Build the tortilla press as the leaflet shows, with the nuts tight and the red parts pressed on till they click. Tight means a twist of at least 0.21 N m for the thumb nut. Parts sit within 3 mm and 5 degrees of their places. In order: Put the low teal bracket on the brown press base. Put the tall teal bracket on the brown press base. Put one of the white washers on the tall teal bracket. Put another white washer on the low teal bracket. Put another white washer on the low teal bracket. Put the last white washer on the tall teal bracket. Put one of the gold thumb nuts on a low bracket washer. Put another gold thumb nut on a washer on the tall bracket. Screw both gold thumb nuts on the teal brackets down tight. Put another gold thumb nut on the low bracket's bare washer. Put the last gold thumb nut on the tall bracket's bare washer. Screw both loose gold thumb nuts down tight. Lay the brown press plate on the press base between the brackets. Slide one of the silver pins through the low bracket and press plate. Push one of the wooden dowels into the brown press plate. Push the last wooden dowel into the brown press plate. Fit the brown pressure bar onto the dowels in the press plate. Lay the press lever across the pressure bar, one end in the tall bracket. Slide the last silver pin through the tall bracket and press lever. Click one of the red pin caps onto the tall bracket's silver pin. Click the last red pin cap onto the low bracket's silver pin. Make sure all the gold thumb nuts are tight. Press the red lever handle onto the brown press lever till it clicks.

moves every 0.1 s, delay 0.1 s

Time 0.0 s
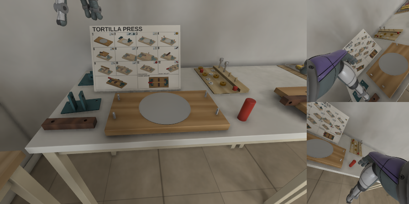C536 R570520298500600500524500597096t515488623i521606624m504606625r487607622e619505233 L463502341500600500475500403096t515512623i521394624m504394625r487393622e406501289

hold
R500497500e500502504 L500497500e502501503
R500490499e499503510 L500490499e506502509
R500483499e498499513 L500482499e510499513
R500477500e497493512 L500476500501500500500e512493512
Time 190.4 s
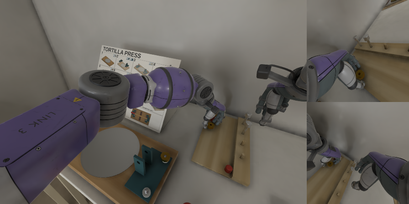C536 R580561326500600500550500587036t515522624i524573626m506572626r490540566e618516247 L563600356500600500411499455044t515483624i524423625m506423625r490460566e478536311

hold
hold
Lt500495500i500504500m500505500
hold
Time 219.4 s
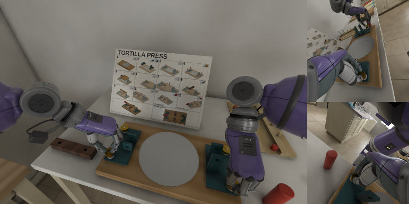C536 R555588294500600500494500400011t515534624i524560625m507560625r490540566e603528269 L468588317500600500407500462010t515466624i524441625m506441625r490460566e384529269

R501506500500529500500e512500488 L500507500499535500500
R500506501500538500500e518506480 L500508500499545501500m500500501
R500506502500543500500m500500502e521509475 L499507500499552501500
R501506502500547500500e523508470 L499507500499557501500m500499501
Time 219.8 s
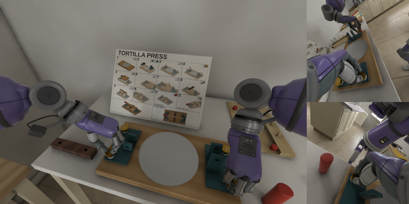C536 R555589294500600500459500409011t515534624i524560625m507560624r490540566e607529264 L468589318500600501400500505010t515466624i523442624m506441625r490460566e388528277

R501506502500549500500e524505465 L499507500500559501500i501498502
R501504502500550500500e523501461 L499505501500560501500i501497502
R501501502500550500500m499501503e520498461 L499501501499561501500
R501498502499524500500t499500500i500499500 L499498501499529501500m501498502
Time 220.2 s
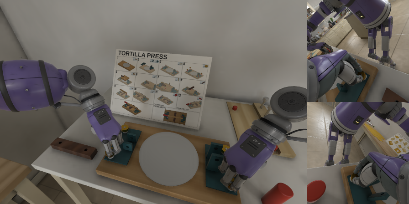C536 R555589294500600501406500465011t516534624i524560626m507559625r490540566e619529246 L468589318501600501447500585010t515466624i524441626m506441625r490460566e405527297

R501496501500487500500m499502502 L499496500500483501500
R499496501500461500500 L499496500501451501500e469498472
R498497500500452500500m501500499 L498498500500441500500i500501499m500500499e463499462
R499499501500451500500 L500499500500440499500
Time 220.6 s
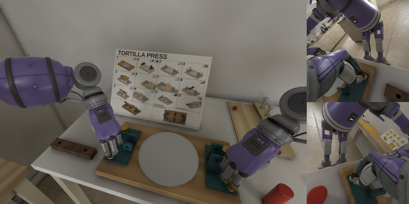C536 R555588294500600500412500452011t515534624i524559626m505560627r490540566e617529250 L468588317499600501433499574012t515466624i524439626m507439626r490460566e400527292

R500500500500452499500e476495533 L500499500500442499500
R500501500500456499500 L500500500500446499500
R500502500500462499500e480496523 L500502499500453499500
R500505500499465500500 L501504499500457499500
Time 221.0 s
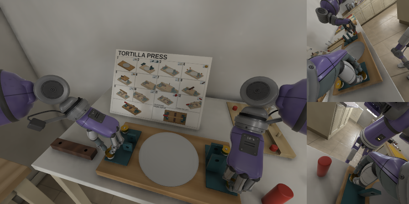C536 R555588294500600501471500404011t515534624i524559626m507560626r490540566e605528267 L468588318499600500401499489011t515466624i524440625m507440625r490460566e385529272

R500505500499484500500 L501504500500480499500
R500505501500512500500 L501505500500514499500
R500507501501529500500i500501500e513503487 L500507501500535500500e510495518
R500507501500538500500 L499508500499546501500
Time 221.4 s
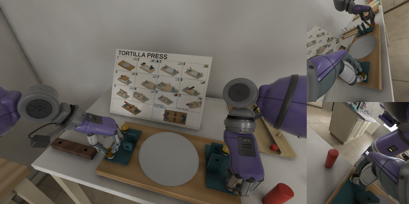C536 R555589294500600500485500401011t515534624i524559625m507560625r490540566e604528268 L468589318500600501404501472010t515466624i524441625m507440625r490460566e385529271

R500507502500545500500 L499507501499553502500i500498501
R500507502500548500500 L499507500499557501500m499500501
R501507502500549499500m499501500 L499507500499559501500e535499542
R501505502500550499500i500502501 L499505501500561501500i501498502m499499501e539498541
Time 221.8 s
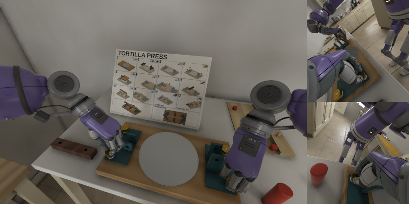C536 R555589294500600500431499427010t515534624i524559625m507559625r490540566e612530258 L468589318500600501410500544010t515466624i523441625m506441625r490460566e393528285

R501502502501550500500 L499502501500560501500e541497537
R501499502501526500500 L499499501499531501500i501497502
R500496502500486500500 L500497501499482501500i501497501m501500500
R498496502500460500500m501500500 L499496501500451500500
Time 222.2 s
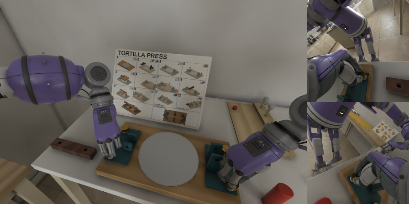C536 R555588294500600500404500474012t515534624i524561626m506560625r490540566e618529247 L468588317500600500457500590012t515466624i524440627m506440626r490460566e403526295

R498497501500453501500i500499499e479499537 L498498500500443500500i500501499e464500462
R500499499500452500500 L500499500500441500500
R501500500500453500500i500499500e475493534 L501499500500442499500
R500502500500456500500 L500501499501446499500
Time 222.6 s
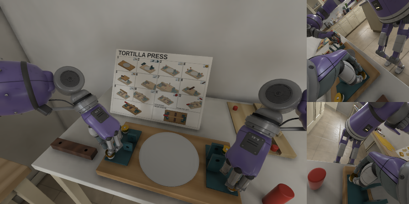C536 R555587294500600500436500423011t515534624i524560625m507560625r490540566e612530258 L468588318498600500407499538011t515466624i524440626m507440626r490460566e393527283

R499502500500463499500 L500502499501454499500
R500504500500466499500e483498518 L501503500500457499500
R500505500500484500500 L501504500500480499500
R500505500500511500500 L500505500500513499500
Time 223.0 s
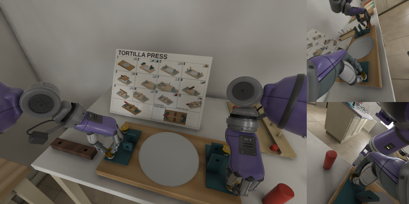C536 R555588294500600500490500401011t515534624i524560626m507560625r490540566e603528268 L468588317499600500406499466011t515466624i524441626m507440626r490460566e384529270

R500506501500529500500 L500507500499534500500i500499500e510496519
R500506501500538500500 L500508500499546501500e517493530
R500506502500543500500m500500501 L499508500499553501500
R500506502500548500500i500501500m499500502 L498507500499558501500i500498501
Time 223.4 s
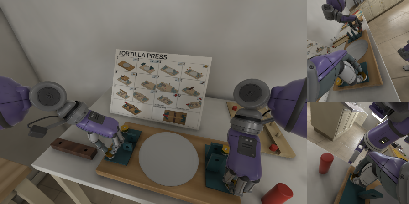C536 R555589294500600500460500409011t515534624i524559625m507560624r490540566e607529264 L468589318500600501400500504010t515466624i523442625m506441625r490460566e388528277

R501506502500549500500 L499507500499559501500t500500501m500498501
R501504502500550500500 L499505501500561501500i500498501e538498540
R501501502500549499500 L499502501500560501500i501497501e540495536
R501498502500524500500m500501502 L499499501499529501500
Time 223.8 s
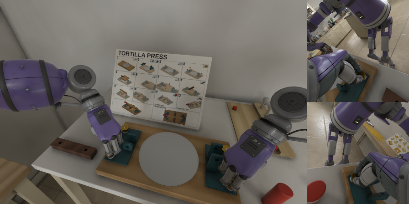C536 R555589294500600500409500458010t515534624i524560625m506559624r490540566e617530250 L468589317501600501439500579010t515466625i523441625m506441625r490460566e401527294

R500496502500485500500m500501502 L500497501499481501500m500498500
R499496502500463500500e485499530 L499496501500455500500i501500500
R498497500500473500500m500500499 L499497500500467499500i500501500m500501500
Lm500501500
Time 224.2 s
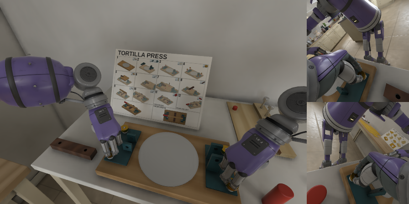C536 R555588294500600500412500452011t515534624i524560625m506560627r490540566e617530250 L468588317499600500433499574013t515466625i524439626m506439625r490460566e400526292

hold
L501500500500500500500
hold
hold
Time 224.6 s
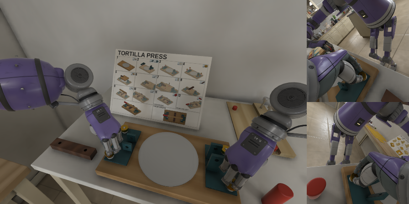C536 R555587294500600500416500446011t515534624i524560625m506560625r490540566e615530252 L468588317500600500426500568012t515466625i524440626m506440625r490460566e398527290

hold
R501500500500482500500 L500500500500478500500
R500501501500463500500 L500500500500455500500
R499500501500456500500e478499531 L499500500500447500500
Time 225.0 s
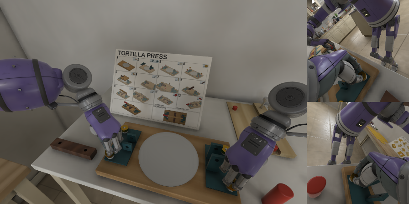C536 R555587294500600500422500437011t515534624i524560625m506560625r490540566e614530254 L468588317499600500418499557012t515466625i524440626m506440625r490460566e395527287

R499500500500457500500 L499500500500447500500
R500502500499461499500 L501501499500452499500
R501504500500464499500e482497519 L501503499500457499500
R500505500500478500500e488489512 L501505500500473499500
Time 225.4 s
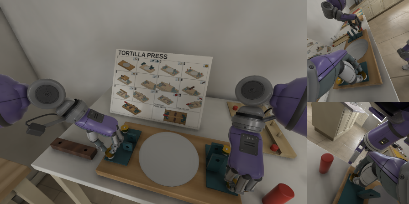C536 R555587294500600500474500403011t515534624i524560625m506560625r490540566e605530266 L468588317499600500401499485012t515466625i524440626m506440625r490460566e386528273

R500506500500506500500e500491500 L500505500500506499500
R501506500500527500500e511500489 L499506500500531500500
R501506501500537500500e517507482 L500507500500544501500
R501506502500542499500 L500507500499551501500t499501499e521494535
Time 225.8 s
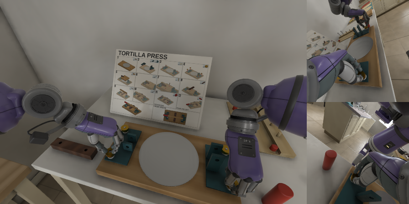C536 R555589294500600500475500403011t515534624i524560625m506560624r490540566e605527267 L468589318500600501401500484011t516466625i524440626m506441624r490460566e386529273

R501506502500547499500m501501502 L500507500499557500500
R501506502500549500500i500499500 L499506500499559500500m500498502
R501505502500549500500e523502462 L499504500499560501500i500501500
R502501502500550500500t499499500e521497460 L499501500499561501500
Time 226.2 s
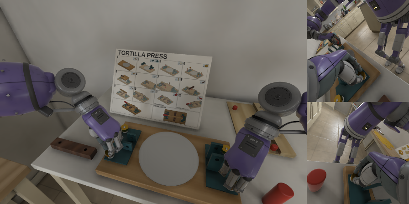C536 R555589294500600500421500438011t516534624i524560625m507559624r490540566e614529255 L468589318501600501420500559011t516467624i524440626m506442624r490460566e396527288

R502498502500532500500 L500498500499539501500m501497502
R501497501500494500500m500501502 L500496500499492501500m501496502
R500496501500464500500 L499495501500456500500
R498497501499453500500m499499499e479499538 L498497500500442499500i500499500m500501500e462500462
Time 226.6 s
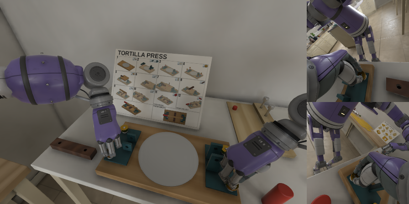C536 R555588294500600501405500470012t515533624i524560626m507561626r490540566e618529246 L468588317499600500452499588012t515467624i524441626m507439626r490460566e404526296

R499499500499452500500 L500499500500440499500
R500499500500453500500e476494533 L501499500500442499500m500502499
R500501500500455499500 L501500499500445499500
R499502500500460499500e479495524 L500502499500452499500
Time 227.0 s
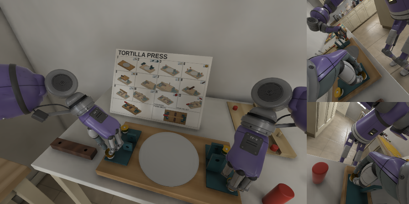C536 R555588294499600500447500415011t515533624i524560625m506560625r490540566e609528261 L468588318499600500402499521012t515467624i524440626m507440626r490460566e390527280

R499504500500465500500 L500503500500457499500
R500504500500479499500 L501503500500473499500
R500505500500506499500 L501505499500506499500
R501506500500526500500 L500506500500531500500
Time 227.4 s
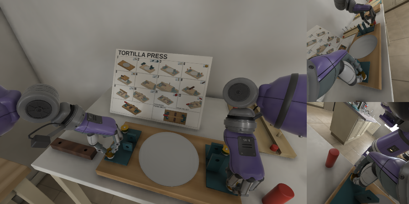C536 R555589294500600500493500400011t515533624i524559625m506560625r490540566e602527269 L468589317500600500407500463012t515467624i524440626m507441625r490460566e384529270

R501507501500537501500i500501500 L500507500499544501500m500498501
R500507501500543500500 L500507500499552501500e521494535
R500507502500547500500i500503501 L499506500499558500500
R500507502500549500500m501501501 L499506500499560500500m500496502
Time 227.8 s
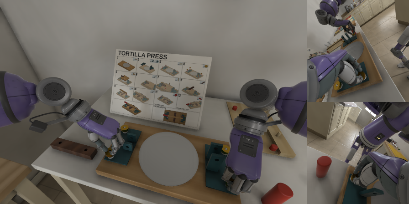C536 R555589294500600500448500415010t515533624i524558625m506559625r490540566e609529262 L468589318500600501402500520010t515467624i524441625m506443624r490460566e390527280

R501505502501550500500e524500462 L499505500499560501500t501499501e539498540
R501502502501551500500e522496459 L500501501499561501500m500495503e541496538
R501499502500531500500i500503501 L500498501499537501500
R500497502500493500500i500502501m500501501 L500496500500491500500
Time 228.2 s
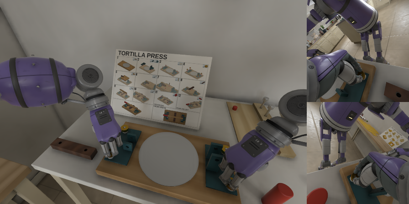C536 R555589294500600500404500471011t515533624i524560625m507559625r490540566e619529246 L468589317500600500454500589010t515466624i524440625m506442624r490460566e405526297

R499496502500464500500 L499496500500456500500m500496502
R498497500500454500500i500499500e479499536 L498498500500443500500m500501500e463500465
R499499500500452500500i500498499m500499499 L500498500500440500500m500502499
R500499500500453500500e476494533 L501499500500441499500
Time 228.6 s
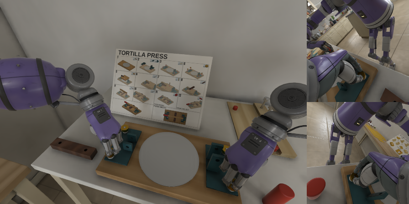C536 R556588294500600500421500439013t515533624i524562626m507561626r490540566e615529254 L468588317499600500420499561012t515466625i524440626m506437627r490460566e397526288

R500501500500456500500 L500500500500446499500m500502499
R500502500500460499500e479495524 L500502499500452499500m500501499
R500504500499465499500 L501503499500457499500
R500504500500479500500 L501504500500474499500
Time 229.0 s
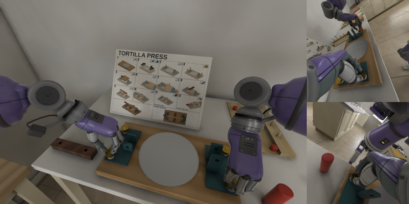C536 R555588294500600500475500403011t515533624i524560625m507559625r490540566e605528266 L468589317499600500401499484011t515466625i524440626m506440626r490460566e386528273

R500506500500506500500 L500505500500507499500
R500506500500526500500e511503489 L500506500500531500500
R500506501500537500500e517503482 L500507500500544501500t499501500e515495526
R500506502500543500500t500501500m499502501e521508475 L499507501499551501500e521494536
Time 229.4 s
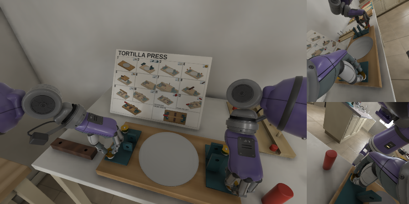C536 R555589294500600500476500403011t515533624i524560625m507559624r490540566e605528267 L468589318500600501401500483010t516466625i524440625m506442624r490460566e386528273

R501506502500547500500t501506498i499497499m499499500r500500499e524508470 L499507501499557500500m500498502e530496540
R501506502500548500500t501512496i499495498m499496499r500500497e524504466 L500506501499559500500t498501499e534499541
R500504502500550499500t502516494i499492497m500494498e523501462 L500505501499561501500m501497502e538499542
R501501503500550500500t502517494i499491497m500493498r500500497e521499460 L500502501499560501500e541497538
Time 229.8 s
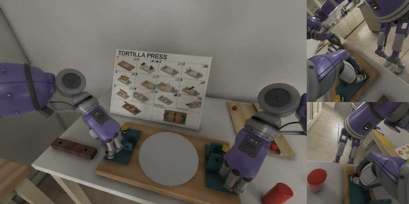C536 R555589294500600500421500438009t515535624i523560625m506559624r490540565e614530255 L468589318500600501420500560010t516466624i524440625m506442624r490460566e397526289

R501498503500532500500t501519493i498490497m499493498r500500497 L500498501499538500500t498501500m501496503
R501495502500494500500t501518493i498490497 L500496500499492500500t500500501i500501500m500495503
R499494502501464500500t499491503i499498500m500506503r500500504 L499496500500456500500
R499496502500453500500e479499537 L498497500500442500500m500500499e462501464
